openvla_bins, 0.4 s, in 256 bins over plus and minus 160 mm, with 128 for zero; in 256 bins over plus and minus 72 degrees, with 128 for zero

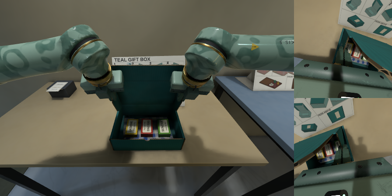R 127 -1 417, 0 44 90, 100 8 -4, 2. L -127 -3 417, -1 45 89, 99 -8 6, 2. Base. Head 0 38. Camera 471, 0 -79 -61

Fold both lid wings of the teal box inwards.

129 162 126 153 127 126 9 127 162 126 153 128 130 9 128 128 128 128 128
